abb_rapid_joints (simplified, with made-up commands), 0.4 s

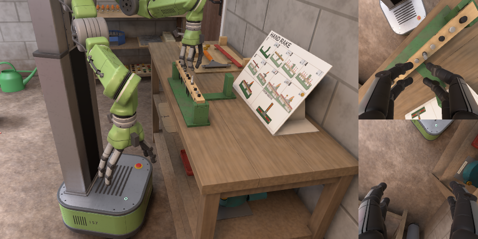R joints 55 -20 66 43 145 109 42, 309 -521 847, 0 0 -100, 67 74 0, 126, tips 18 -74 147, 18 74 147, -18 74 147, -18 -74 147. L joints -25 -28 76 57 49 -130 -42, 423 27 946, 1 -5 -100, 42 91 -4, 25, tips 18 23 148, 18 -18 147, -18 -19 146, -18 19 147. Torso joints 799. Base. Camera 516 -1111 1399, -10 84 -54, 99 14 4
T_ROB_R: MoveAbsJ [54.9,-19.5,66.0,43.2,145.0,109.1,41.9], v10, fine, tool0;
T_ROB_R: g_MoveTo 126.1;
T_ROB_R: Set_thumb [18.4,-73.8,146.7];
T_ROB_R: Set_index [18.4,73.7,146.7];
T_ROB_R: Set_middle [-18.4,73.7,146.7];
T_ROB_R: Set_ring [-18.4,-73.7,146.7];
T_ROB_L: MoveAbsJ [-24.9,-28.2,76.2,57.2,49.5,-130.1,-42.3], v10, fine, tool0;
T_ROB_L: g_MoveTo 25.2;
T_ROB_L: Set_thumb [18.1,23.0,147.6];
T_ROB_L: Set_index [18.4,-18.2,146.6];
T_ROB_L: Set_middle [-18.4,-18.6,146.4];
T_ROB_L: Set_ring [-18.4,18.6,146.5];
Set_torso [799.5];
Set_base [0.0,0.0,0.0];

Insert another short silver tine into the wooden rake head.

T_ROB_R: MoveAbsJ [54.9,-19.6,66.0,43.2,145.0,109.1,41.9], v10, fine, tool0;
T_ROB_R: Set_index [18.4,73.6,146.7];
T_ROB_R: Set_middle [-18.4,73.6,146.7];
T_ROB_L: MoveAbsJ [-14.3,-31.5,79.9,59.4,53.4,-135.5,-49.1], v200, fine, tool0;
T_ROB_L: g_MoveTo 22.0;
T_ROB_L: Set_thumb [18.8,19.6,146.5];
T_ROB_L: Set_index [18.4,-18.8,146.6];
T_ROB_L: Set_middle [-18.4,-19.5,146.4];
T_ROB_L: Set_ring [-18.4,19.5,146.5];
Set_base [0.0,-0.1,0.0];
